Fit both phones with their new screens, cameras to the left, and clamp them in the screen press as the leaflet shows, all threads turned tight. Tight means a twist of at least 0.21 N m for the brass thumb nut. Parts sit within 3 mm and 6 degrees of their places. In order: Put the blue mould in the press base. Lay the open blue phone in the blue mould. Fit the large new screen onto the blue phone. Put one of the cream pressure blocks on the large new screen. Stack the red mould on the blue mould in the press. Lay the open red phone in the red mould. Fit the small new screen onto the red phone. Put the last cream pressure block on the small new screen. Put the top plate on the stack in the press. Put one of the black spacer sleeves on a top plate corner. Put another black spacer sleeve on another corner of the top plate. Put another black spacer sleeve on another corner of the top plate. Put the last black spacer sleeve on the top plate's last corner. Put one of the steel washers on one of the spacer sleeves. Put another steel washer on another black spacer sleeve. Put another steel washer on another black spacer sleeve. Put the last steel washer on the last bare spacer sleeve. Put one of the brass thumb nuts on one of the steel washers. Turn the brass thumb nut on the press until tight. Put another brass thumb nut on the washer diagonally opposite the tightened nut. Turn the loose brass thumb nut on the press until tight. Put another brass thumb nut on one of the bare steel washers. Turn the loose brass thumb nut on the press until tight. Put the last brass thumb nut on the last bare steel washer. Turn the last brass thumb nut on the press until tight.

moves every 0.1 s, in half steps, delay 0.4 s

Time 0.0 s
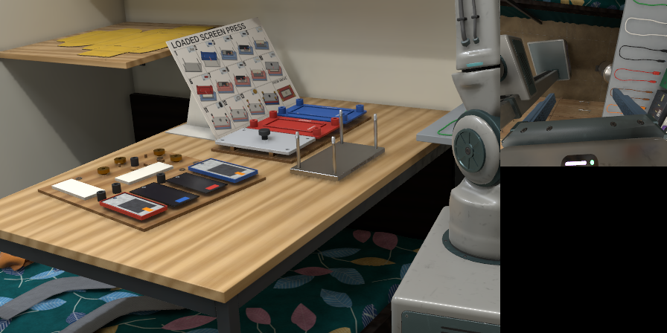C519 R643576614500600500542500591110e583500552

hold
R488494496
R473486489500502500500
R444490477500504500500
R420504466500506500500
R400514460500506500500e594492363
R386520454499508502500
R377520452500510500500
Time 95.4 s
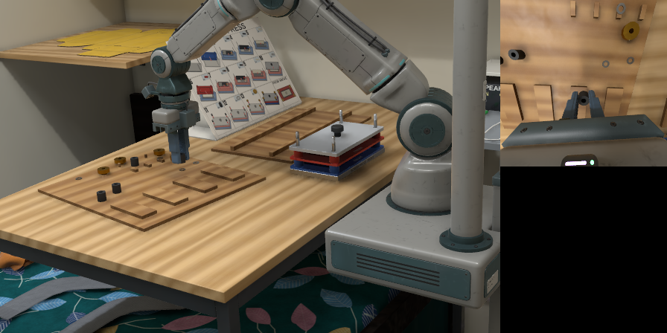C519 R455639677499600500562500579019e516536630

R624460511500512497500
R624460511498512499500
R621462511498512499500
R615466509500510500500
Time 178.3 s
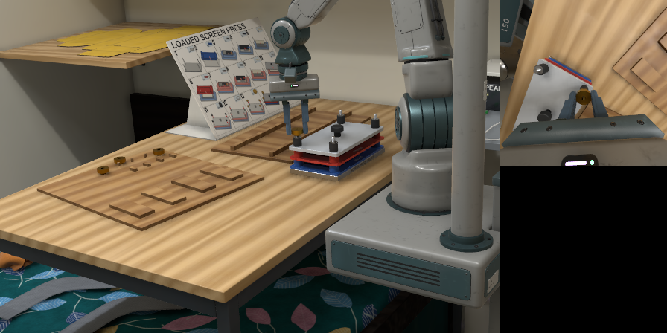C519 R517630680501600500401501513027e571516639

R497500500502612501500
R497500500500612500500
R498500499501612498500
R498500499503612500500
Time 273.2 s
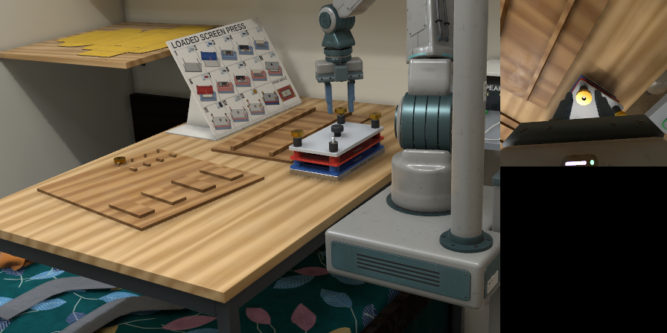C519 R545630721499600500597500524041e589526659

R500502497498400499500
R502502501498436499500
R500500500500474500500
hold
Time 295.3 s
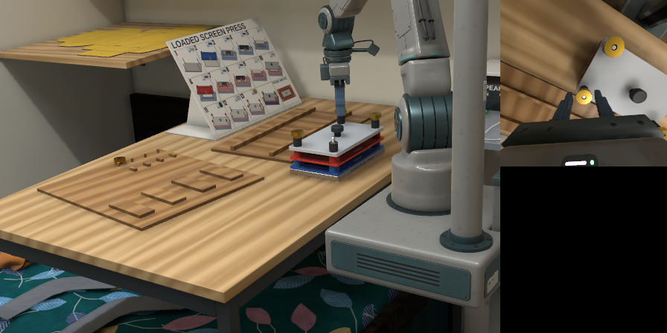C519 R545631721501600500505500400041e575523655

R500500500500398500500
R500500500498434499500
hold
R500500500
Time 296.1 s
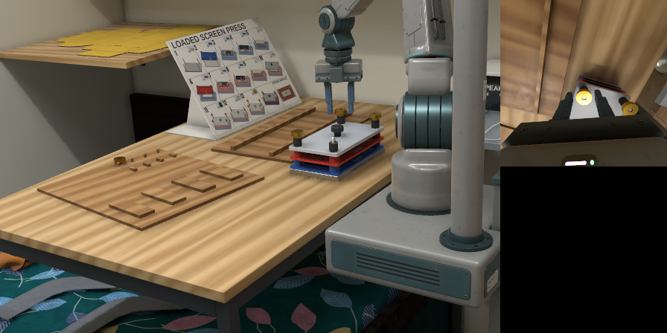C519 R546631721500600500597500475041e584524658

R500500500502508501500
R500500500502546501500
R500500500502588501500e483496492
R500500500502608501500
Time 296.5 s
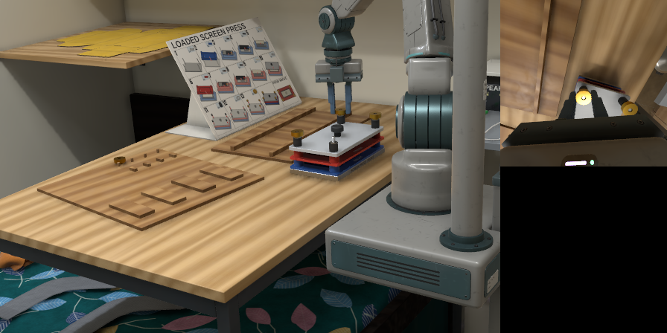C519 R546631721500600500597500475027e584524658

R497500500502612501500
R497500500502614501500
R499500502503614500500
R499500502503612500500e481496492
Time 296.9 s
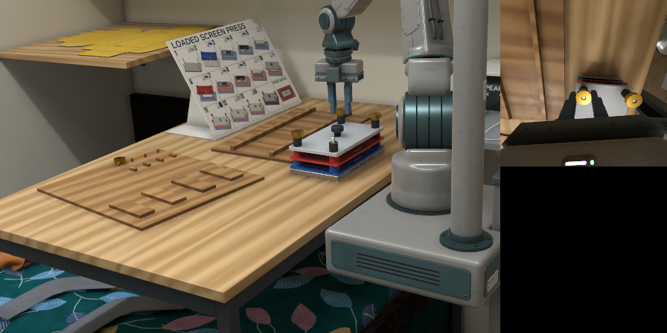C519 R546631721500600500585500447027e582524657

R499500502503612500500
R499500502502614501500
R499500502503612500500
R499500502503604500500
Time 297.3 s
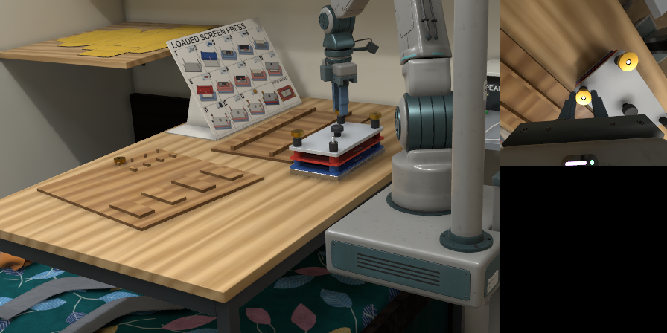C519 R546631721500600500519500402027e576523655

R499498502503596500500
R499498502503572500500
R499498502500538500500
R499498502500514500500
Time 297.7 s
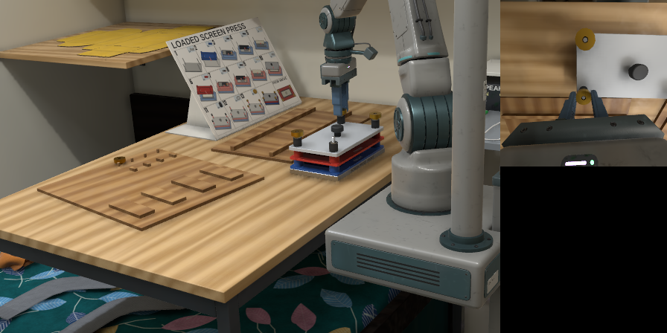C519 R546631721500600499442499419027e571522654

hold
hold
R500498500500502500513
hold
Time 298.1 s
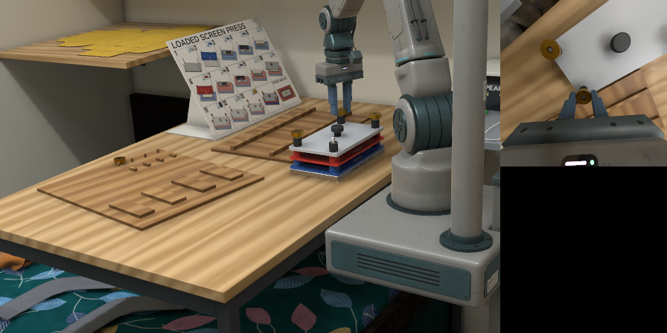C519 R546632721500600500410500456028e568522653

hold
hold
R500500500500476500500
R500502500500434500500
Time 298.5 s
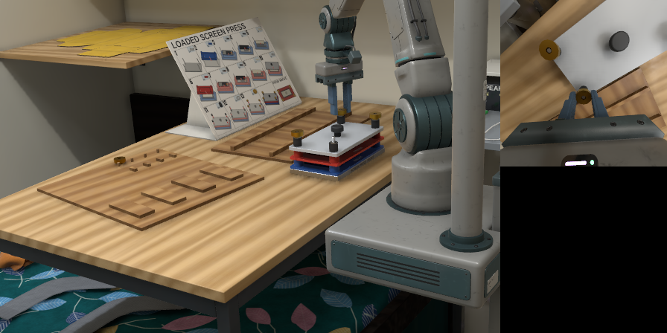C519 R546631721500600500410500457038e568522653

R500502500500404500500
R500500500500394500500
R500500500500392500500
R500500500500390500500
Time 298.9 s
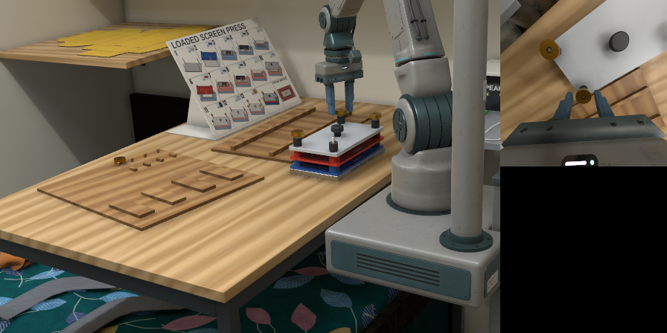C519 R546631721500600500415500447041e569522653

R500500500498390499500e525504510
R500500500498392499500
R500500500500416500500
R498500499499456502500
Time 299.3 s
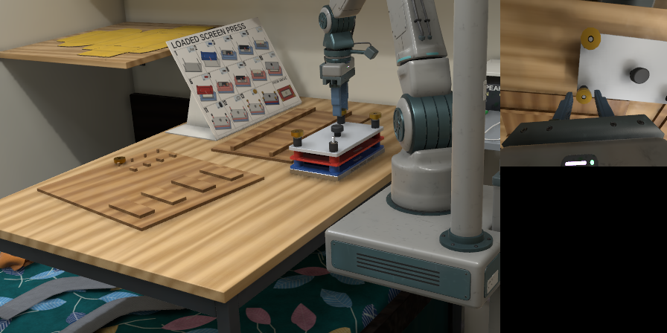C519 R546631721500600500466500406041e571522654

hold
R502500501500500500500
R502500501500502500460
hold
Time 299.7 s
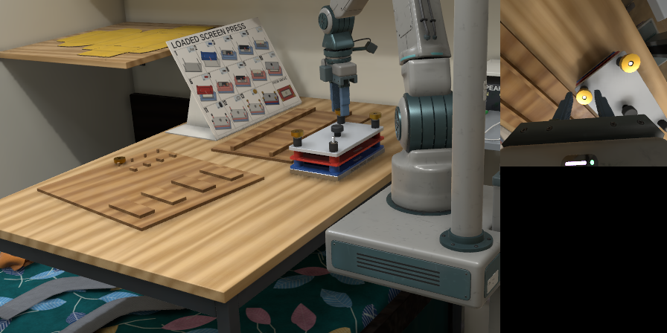C519 R546631721500600500538500407041e576523655

hold
R499500502
R499500502501524498500
R499500502501566498500
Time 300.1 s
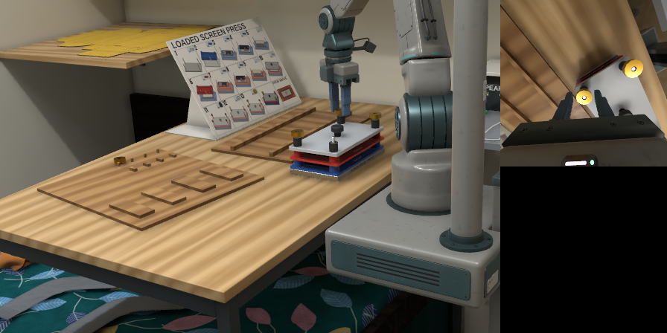C519 R546631721500600500543500410039e576523655

R499500502502574501500
R499500502502544501500
hold
R499500502500504500500
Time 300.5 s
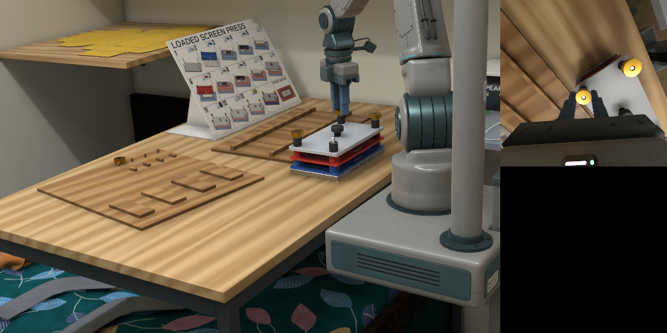C519 R546631721500600500538500407028e576523655

hold
hold
R499500502500500500513
hold
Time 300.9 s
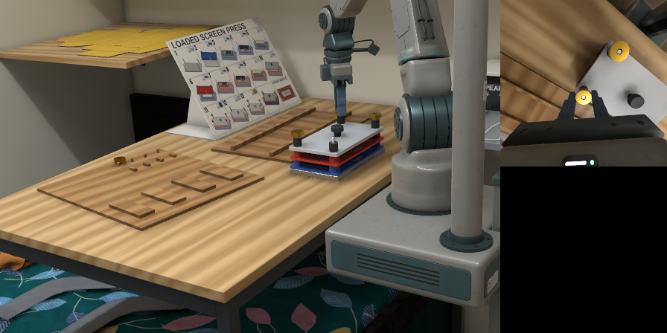C519 R546631721500600500506500400029e573522654

R500500500
hold
R496490499500498500500
R488472499500494500500
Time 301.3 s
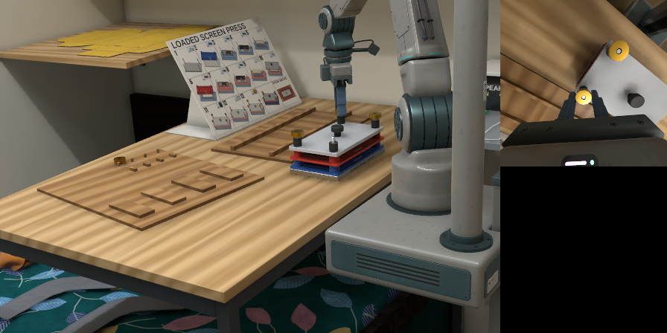C519 R546631721500600500505500400040e573522654

R464466497501482498500
R432472495502466494500e483502502
R404488496502452491500
R384504496503444490500
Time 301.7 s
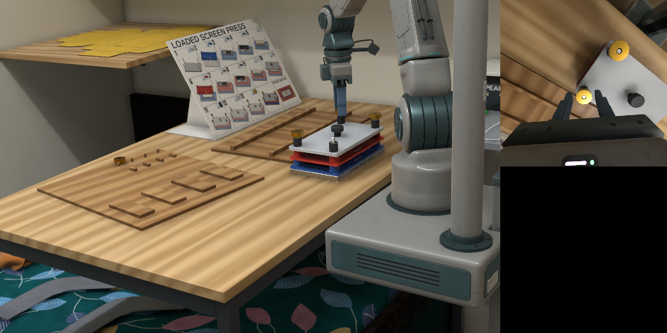C519 R545631721500600500505500400042e573522654

R374512495504438488497
R370516495506436489500
R370516495507436491500
R370516495508436493500e440538532
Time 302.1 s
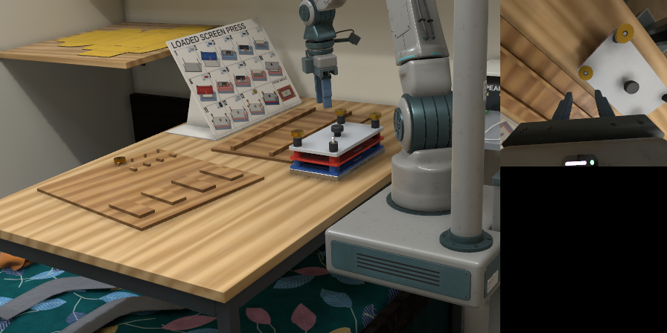C519 R533625721503600501527500404042e570522654

R368514496508436493500e438542530
R370516497509436495500e435544525
R367516495511436496500e431544517
R366514496512436497500e430548514
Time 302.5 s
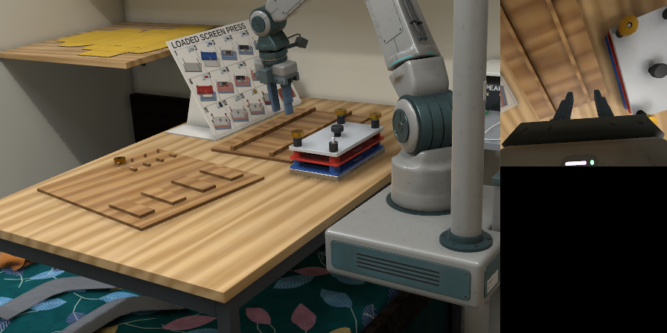C519 R506628720509599508567500425039e557529661

R366514496512436497500e432552513
R366516496511436499500
R366516496512436501500
R364514495512436504500
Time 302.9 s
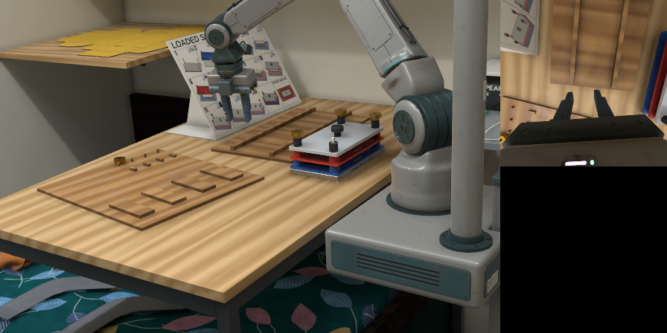C519 R479632719508598518593500464039e543538666

R364514495512436504500
R362514494512436504500
R365516494511436506500
R369514492509438507500
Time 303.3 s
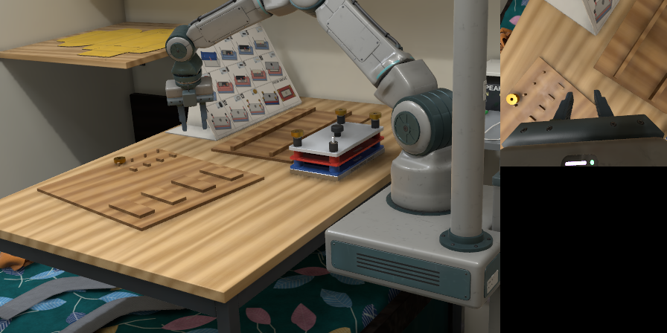C519 R451635718498596527600500509039e529550669

R391512493507448508500
R420508496505464507500
R456504498503478505500
R480500500
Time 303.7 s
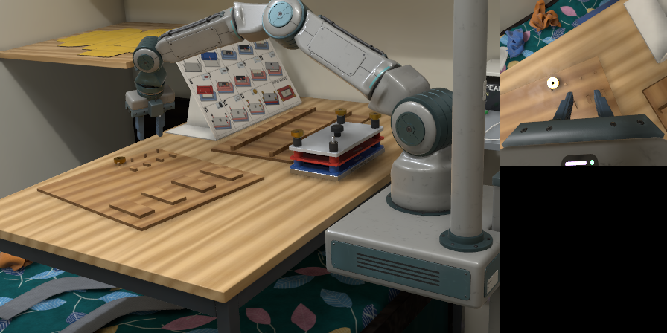C519 R422638716482594530585500553039e514566668

hold
hold
hold
R503518500
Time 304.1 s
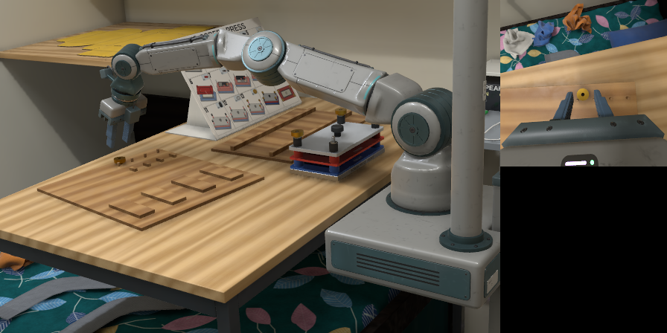C519 R405640715470592527567500574039e503582664

R501538498
R501548498
R500542500
R501530498
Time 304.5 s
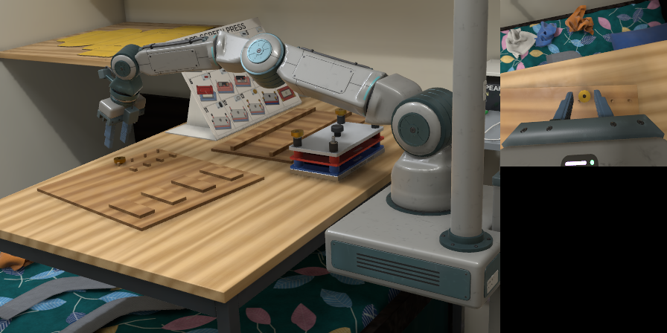C519 R404640715469591527566500575039e503583664

R500520500
R500512500
hold
hold
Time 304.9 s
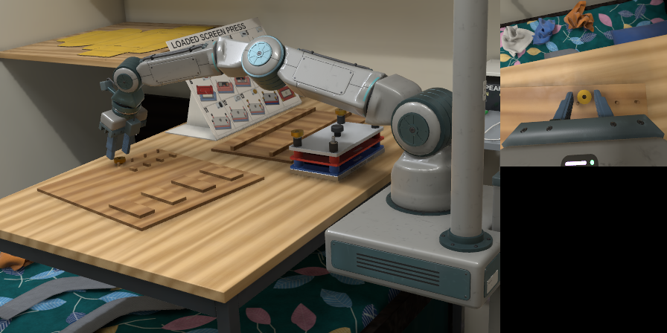C519 R404648715469591527566500575039e503585666

R500498500500500500461
hold
hold
hold
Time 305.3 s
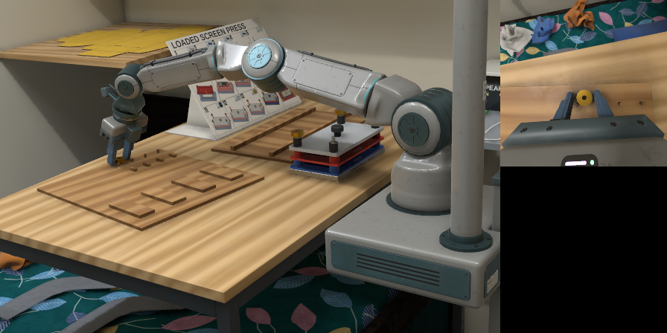C519 R404651715469591527566500575039e503586666

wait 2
R510480497500504500500e508482509
R522460494500510500500
R550448485500526500500
R579454473500540500500
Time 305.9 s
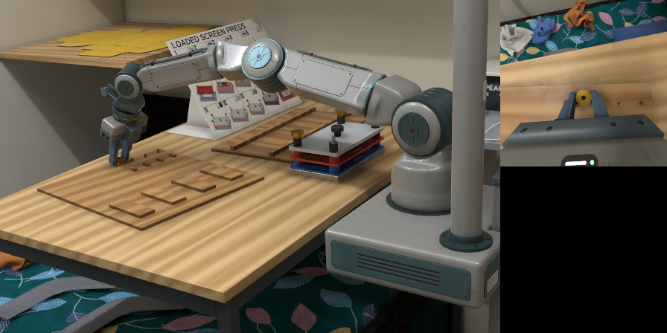C519 R404651715469591527566500575029e503586666

R607462467500554500500
R624466462500560500500e559380473
R628470460500564500500
R629472459498564499500
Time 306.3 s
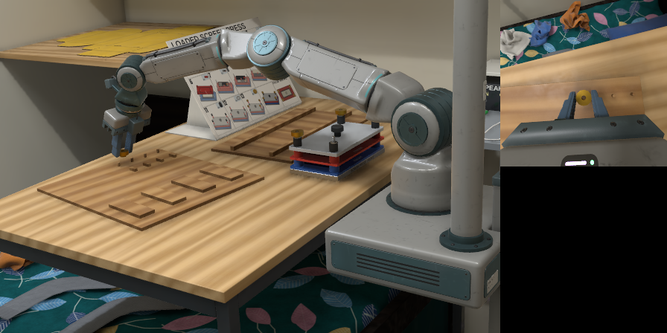C519 R409645713472591529573500569029e508576667

R629472456498566499500
R630472454500566497500
R628472453501564498500e550436453
R627472455500564500500
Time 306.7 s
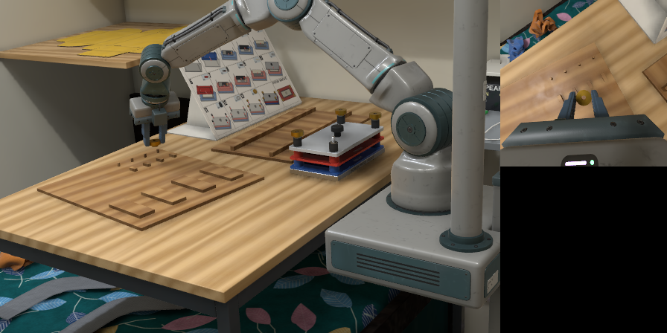C519 R433638705485591539594501534029e521550662

R627472455498564499500
R627472452498564499500
R626472449498564499500
R626472449498564499500
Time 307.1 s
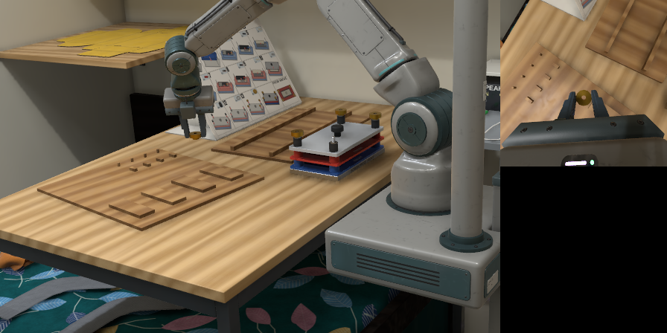C519 R460632696504591541599501489029e531534651

R625472451498566499500
R623472449498564499500
R623470449497564500500
R622472448498564499500
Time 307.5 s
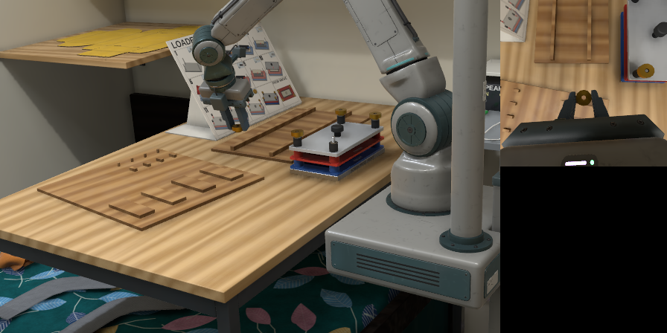C519 R487626687522591535584501446029e542523640

R614476452498560499500
R600482456498554499500
R572492470500538500500
R542500482500522500500
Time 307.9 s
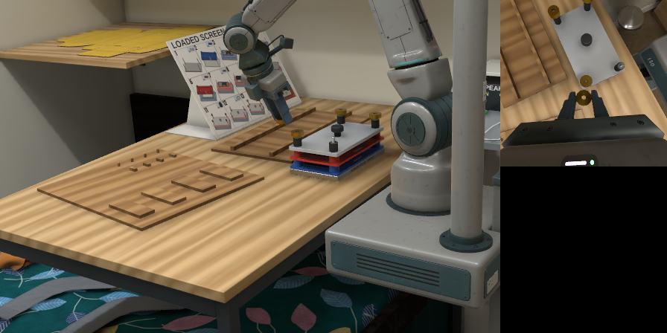C519 R513621676535591521551501414029e555516629

R516502492498510499500
hold
hold
hold
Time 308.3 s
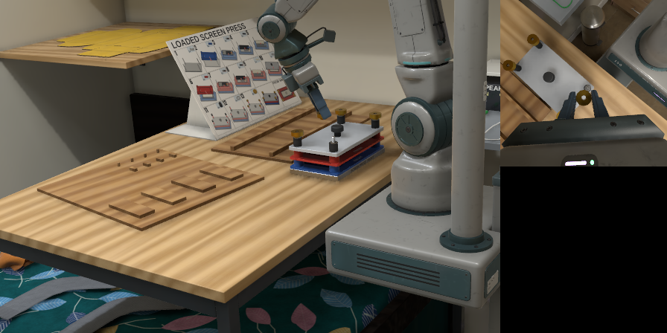C519 R534617668540591507515501401029e566512619

R500512500
R504526501
R506536502
R507538501
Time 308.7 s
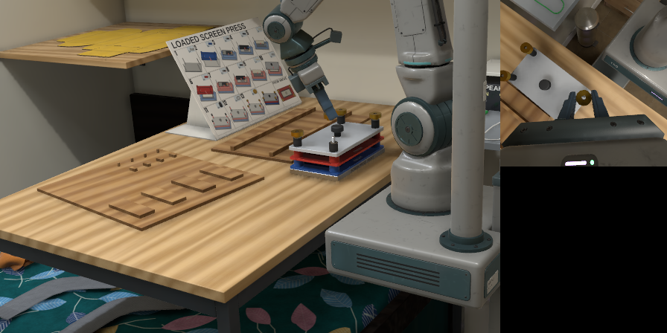C519 R536618667541591505511500401029e567512619

R503532500
R500522500
R500518500
R503516500
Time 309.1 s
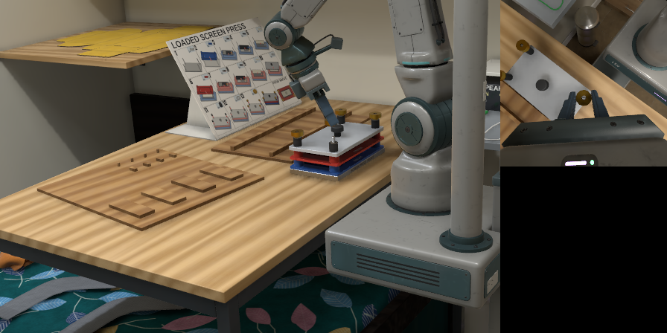C519 R537622667541591505511500401029e565513621

R500514500
R499510502
hold
hold
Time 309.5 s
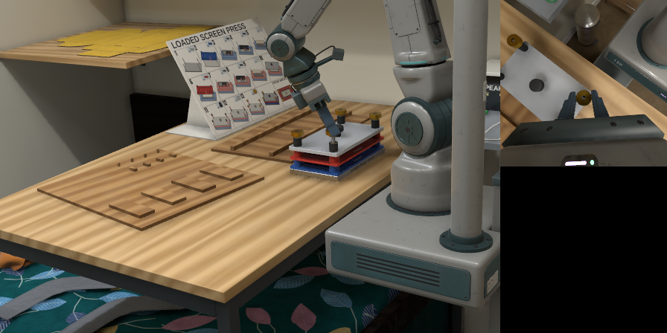C519 R537628667541591505511500401029e563513624

R499504502500500500513
hold
hold
hold
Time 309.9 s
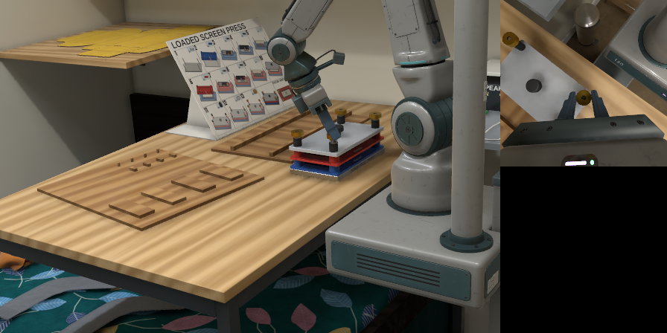C519 R537629667541591504511500401029e562514625

R500494500502494501500
R499486502500480503500
R499482504499458504500
R498486506498432506500
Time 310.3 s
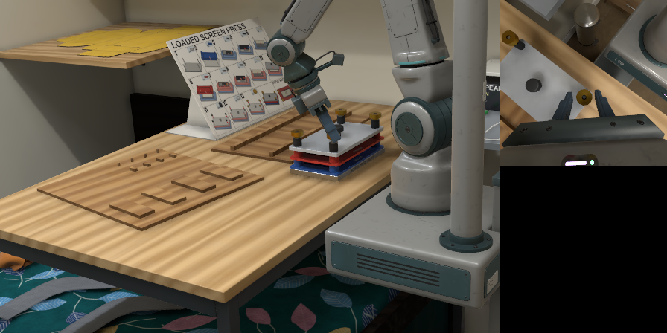C519 R537630667541591504511500401042e562514626

R497494508495410506500
R495498506495398506500
R493500505493394505500
R493500502491392505500
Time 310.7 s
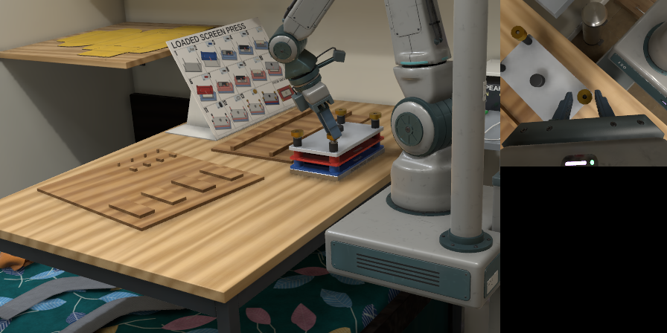C519 R537628667538592510526500403042e565513622

R493500502490396503500
R493498502493430502500
R496498502497470500500
hold
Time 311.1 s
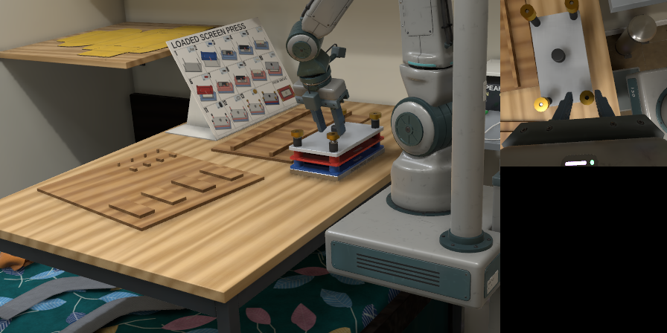C519 R536627668520594528582500443042e573511611

hold
R504500495487492500500
R505500491474482500500
R506500489464470500500
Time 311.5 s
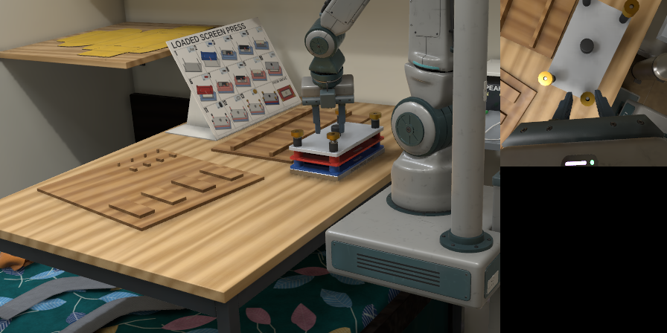C519 R535627669503595530599500490042e579511606

R506498489463456499500
R506498492470436497500
R505500494481418495500
R502500497492402497500
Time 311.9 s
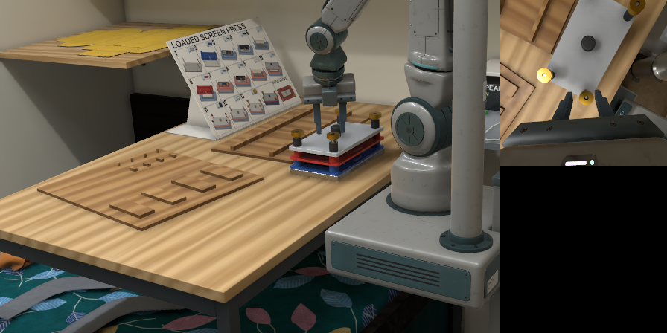C519 R535627668502598522600499496042e579511607

R500500500498394499500
R500500500500390500500
R500502500500390500500
R500502500500388500500
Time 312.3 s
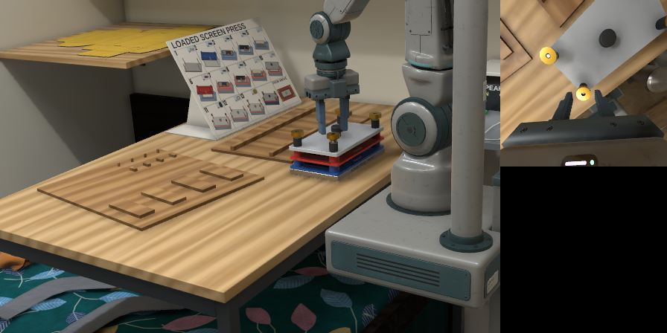C519 R537627666500600501592500538042e577511612

R502500501500388500500
R502500501500390500500
R500500500500390500500
R500502500500390500500
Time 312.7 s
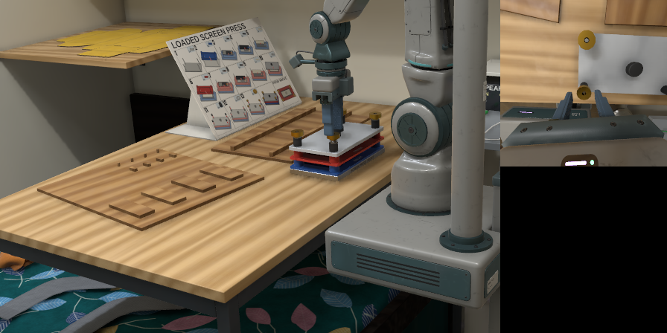C519 R537627666500600500539500592042e577511612

R500502500500390500500
R500500500500390500500
R500500500500390500500
R500500500500392500500
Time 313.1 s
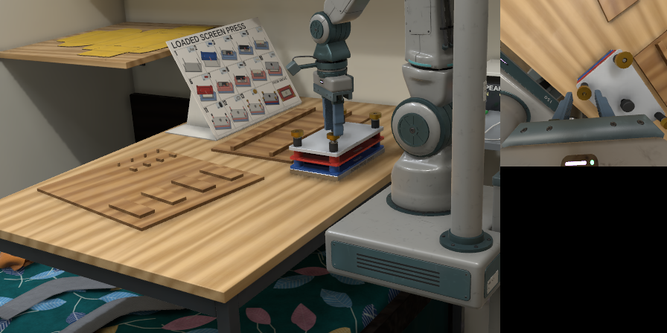C519 R537627666500600500461500592042e577511612

R500502500500400500500
R500500500500424500500
R500500500500450500500
R499500502500474500500
